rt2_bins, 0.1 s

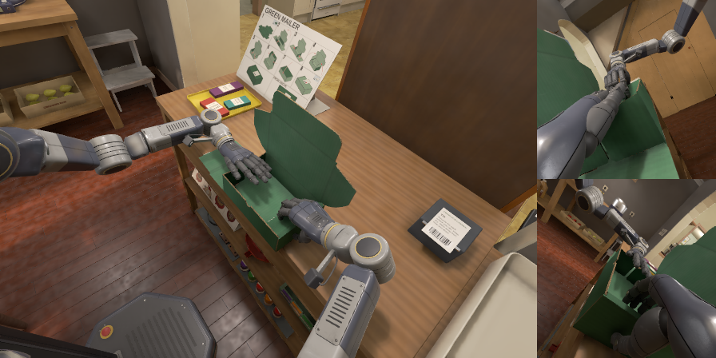R 533 -116 910, 4 37 -93, 0 93 37, 46, tips 15 19 124, 21 79 125, 4 82 125, -12 79 122, -27 79 109. L 527 83 872, -13 -65 -75, -12 76 -64, 28, tips 54 -104 74, 26 -142 100, 4 -153 102, -17 -145 98, -40 -123 85. Base. Camera 262 -302 1485, 44 46 -77, 78 -62 7

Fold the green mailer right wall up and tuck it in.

0 128 127 126 122 125 129 153 128 130 127 128 126 128 128 126 128 128 128 128 128 126 128 128 128 128 128 128 128 178 128 128 128 128 128 128 128 128 128 128 128 128 128 129 129 128 128 128
